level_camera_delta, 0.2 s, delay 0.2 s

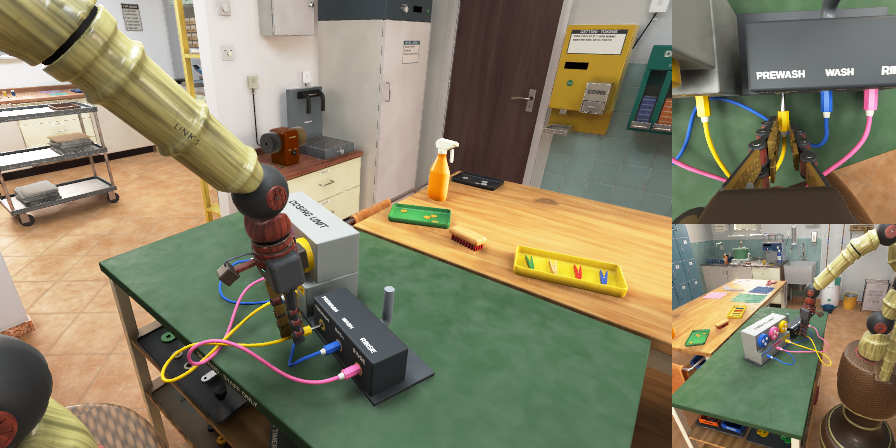R -71 477 554, 13 99 8, 51 0 -86, 14. Base. Camera 531, 0 43 90, 100 -1 0

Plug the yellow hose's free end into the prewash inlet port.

R510499506500500498486 B500500500
